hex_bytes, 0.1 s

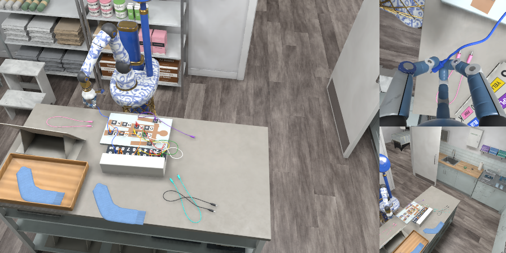R -631 1686 1605, 3 100 -1, -37 0 -93, 7, tips 0 -16 147, 6 7 145, -7 6 143. Base. Camera 1796, 1 76 65, 100 -1 0

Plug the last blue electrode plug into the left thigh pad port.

7C67FD90A8177E67A8FFF800800800800800800800800800800800800
